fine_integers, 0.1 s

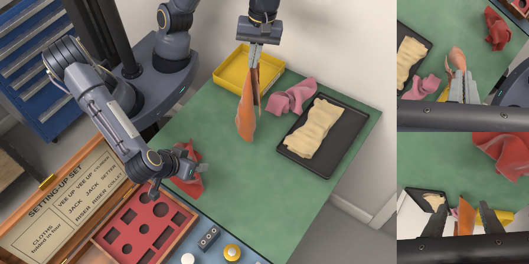R 505 -226 191, 11 62 -77, -98 -7 -19, 50. L 514 41 374, 0 -26 -97, -86 -49 13, 2. Camera 889 -548 1091, -41 38 -83, 78 62 -10
50472,-22631,19124,-18960,16525,4648,4988,51358,4130,37383,25281,-14374,1949,159

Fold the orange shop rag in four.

50603,-22012,19285,-17425,17492,4894,4988,51688,4187,37537,24304,-16147,2105,0
